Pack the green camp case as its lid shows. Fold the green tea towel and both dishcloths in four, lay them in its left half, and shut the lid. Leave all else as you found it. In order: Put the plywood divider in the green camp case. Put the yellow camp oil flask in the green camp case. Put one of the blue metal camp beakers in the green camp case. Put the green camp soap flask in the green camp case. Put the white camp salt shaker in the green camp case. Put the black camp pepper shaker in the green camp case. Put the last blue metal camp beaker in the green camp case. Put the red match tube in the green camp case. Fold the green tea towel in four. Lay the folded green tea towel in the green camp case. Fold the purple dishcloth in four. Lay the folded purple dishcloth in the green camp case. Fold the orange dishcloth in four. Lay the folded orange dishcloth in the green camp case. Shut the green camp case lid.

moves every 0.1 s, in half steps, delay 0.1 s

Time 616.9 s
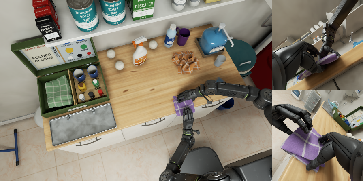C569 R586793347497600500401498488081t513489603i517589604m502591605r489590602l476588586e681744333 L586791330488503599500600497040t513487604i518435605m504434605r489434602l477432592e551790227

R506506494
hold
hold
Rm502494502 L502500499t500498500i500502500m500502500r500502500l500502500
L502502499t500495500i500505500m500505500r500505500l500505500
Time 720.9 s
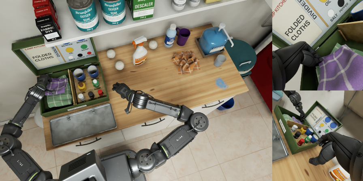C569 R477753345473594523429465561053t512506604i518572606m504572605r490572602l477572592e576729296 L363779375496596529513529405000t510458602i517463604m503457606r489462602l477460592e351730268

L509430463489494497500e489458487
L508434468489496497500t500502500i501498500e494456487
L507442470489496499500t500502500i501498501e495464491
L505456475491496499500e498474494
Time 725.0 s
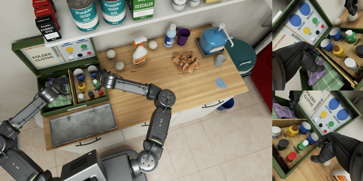C569 R452755367495600507443491581038t512514604i518565605m504565605r490565602l477566592e541727325 L401756355500600509502509400039t512486605i518435606m503435605r490435602l477433592e356714267

B492466500
B490461499
B489456499
B488451500
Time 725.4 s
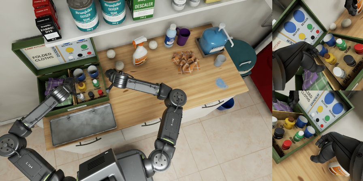C569 R467755368495600507443491581038t512514604i518565605m504565605r490565602l477566592e555727326 L415755356500600509502509400039t512486605i518435606m503435605r490435602l477433592e370713268

B487446500
B486442499
B484438499
B484435500
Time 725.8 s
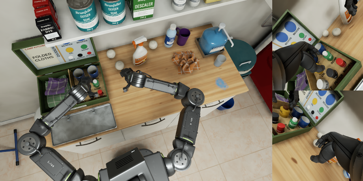C569 R490755369495600507443491582038t512514604i518565605m504565605r490565602l477566592e579727327 L439755357500600509501509400039t512486605i518435606m503435605r490435602l477433592e393714270

B483432500
B483430499
B482429499
B482428499
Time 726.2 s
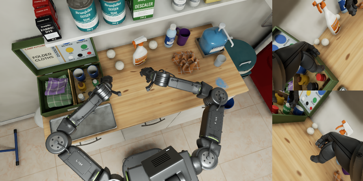C569 R520755370495600507443491582038t512514604i518565605m504565605r490565602l477566592e608727328 L469755359500600509501509400039t512486605i518435606m503435605r490435602l477433592e423714271

B482427500
B482427500
B482428500
B483430499
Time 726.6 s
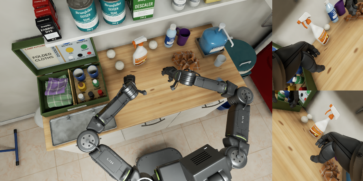C569 R552755372495600507443491582038t512514604i518565605m504565605r490565602l477566592e640727329 L501755360500600509501509400039t512486605i518435606m503435605r490435602l477433592e455714273

B484432499
B484434499
B484436500
B485439500
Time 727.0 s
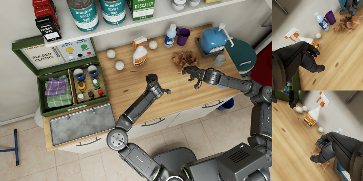C569 R583755374495600507443491582038t512514604i518565605m504565605r490565602l477566592e671727331 L531755362500600509501509400039t512486605i518435606m503435605r490435602l477433592e485714274

B486444500
B487448499
B488453499
B490458500
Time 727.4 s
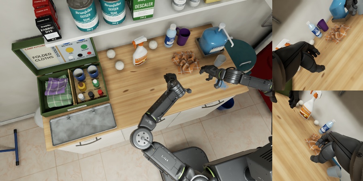C569 R609755375495600507443491582038t512514604i518565605m504565605r490565602l477566592e696727332 L557755363500600509501509400039t512486605i518435606m503435605r490435602l477433592e510714275

R497498497 B491464500
B492469500
B494475500
B496481500
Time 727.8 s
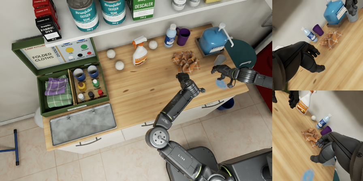C569 R625755375495600507443491582038t512514604i518565605m504565605r490565602l477566592e712727332 L574755364500600509501509400039t512486605i518435606m503435605r490435602l477433592e527714276

B497488500
B498494500
hold
hold
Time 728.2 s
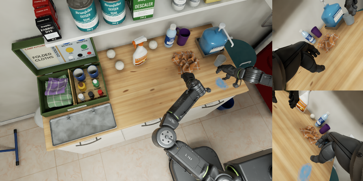C569 R631755376495600507443491582038t512514604i518565605m504565605r490565602l477566592e718727333 L580755364500600509501509400039t512486605i518435606m503435605r490435602l477433592e533714276

hold
hold
hold
R496508512 L502508512
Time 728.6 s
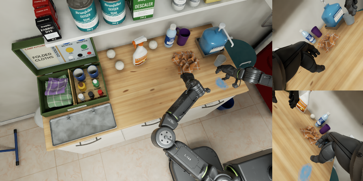C569 R630755375495600507443491582038t512514604i518565605m504565605r490565602l477566592e718727333 L579755364500600509501509400039t512486605i518435606m503435605r490435602l477433592e533714276

R485520526 L501520527
R476536544499500498500 L503536547498502501500
R470544556497500499500 L503544560
R468550563 L505550566498502501500
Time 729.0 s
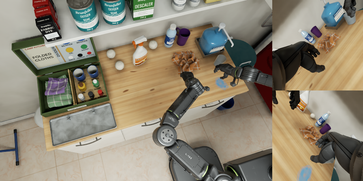C569 R628758379495600507443492582038t512514604i518565605m504565605r490565602l477566592e715728333 L579758368500600509501509400039t512486605i518435606m503435605r490435602l477433592e535715280

R469550565 L503550566498502501500
R468550563499500498500 L505548566
R467550561 L505548566498502501500
R470546556 L504544562
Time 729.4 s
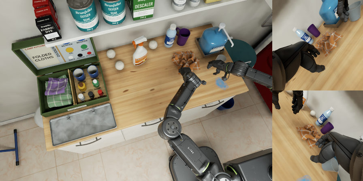C569 R623767391496600505443494582038t512514604i518565605m504565605r490565602l477566592e705732335 L580767380500600506499506400039t512486605i518435606m503435605r490435602l477433592e542720288

R474540550 L503540554
R480532540500500500500 L503530541500500500500
R486522528 L503522528e538514525
R492510515 L501510516
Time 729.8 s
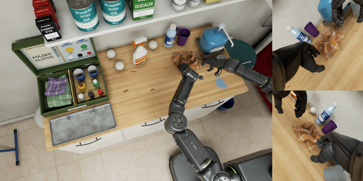C569 R618775401497600504443495582038t512514604i518565605m504565605r490565602l477566592e695735336 L580775391500600505498505400039t512486605i518435606m503435605r490435602l477433592e551726295

R497504505502500499500
hold
hold
hold
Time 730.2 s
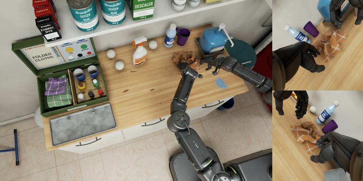C569 R617777403497600504443495582038t512514604i518565605m504565605r490565602l477566592e692736336 L580777393500600505498505400039t512486605i518435606m503435605r490435602l477433592e554726297

L499508503498496501500t501498500i500502500m500501500r500501500l500501500
L498518507498492501500
L496530514498486501500m500501500l500501500
L494536519498484501500r500501500
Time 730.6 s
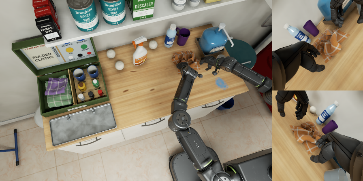C569 R617777403497600504443495582038t512514604i518565605m504565605r490565602l477566592e692736336 L580779394500600504501504400036t513485605i518437606m503436605r490436602l477434592e555727297

L492538521496482499500
L494538519496482499500
L496532514496486501500
L499526509498490501500
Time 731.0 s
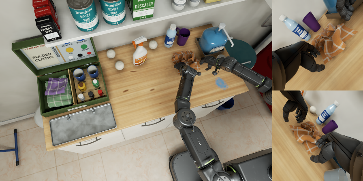C569 R617777403497600504443495582038t512514604i518565605m504565605r490565602l477566592e692736336 L579786398500600501512501401035t513485605i518437606m503436605r490436602l477434592e563731301

L500522506
L502520506500496500500
L506516504
L509512501
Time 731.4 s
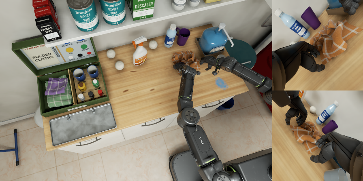C569 R617777403497600504443495582038t512514604i518565605m504565605r490565602l477566592e692736336 L578790400500600500516500401035t513485605i518437606m503436605r490436602l477434592e569734303

L511504501
L510500499
L510498499
L508498498
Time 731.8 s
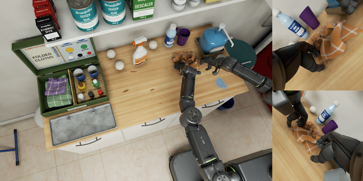C569 R617777403497600504443495582038t512514604i518565605m504565605r490565602l477566592e692736336 L580791401500600500516500401035t513485605i518437606m503436605r490436602l477434592e572735304

hold
hold
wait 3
L501498491
L501498489
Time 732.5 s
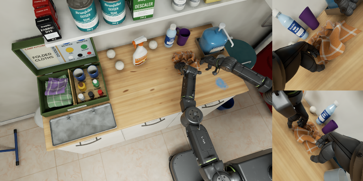C569 R617777403497600504443495582038t512514604i518565605m504565605r490565602l477566592e692736336 L581791402500600501516501401035t513485605i518437606m503436605r490436602l477434592e573736304

hold
hold
hold
hold
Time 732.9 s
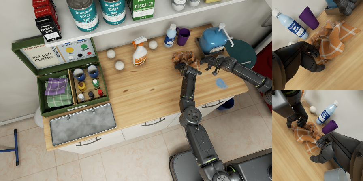C569 R617777403497600504443495582038t512514604i518565605m504565605r490565602l477566592e692736336 L581791401500600501516501401035t513485605i518437606m503436605r490436602l477434592e572735304

L501500496
L501502496
L500506494
L500506494
L500508494
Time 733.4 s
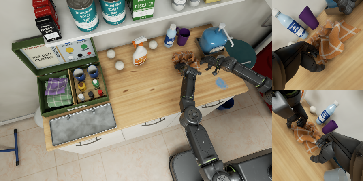C569 R617777403497600504443495582038t512514604i518565605m504565605r490565602l477566592e692736336 L581792401500600501516501401035t513485605i518437606m503436605r490436602l477434592e572736304

L501508496
L500508494
L500508494
Li500499500
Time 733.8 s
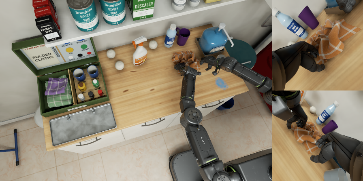C569 R617777403497600504443495582038t512514604i518565605m504565605r490565602l477566592e692736336 L581793401500600501516501401035t513484605i518437606m503437605r490436602l477434592e573736304

hold
Lt499500499i499499499
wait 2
Li500499500m501500500
hold
Lt500499501i500500501m501501501r500502500l500503500
Lt500496501i500503501m500504501r500505500l500505500
Li500504501r500505500l500505500
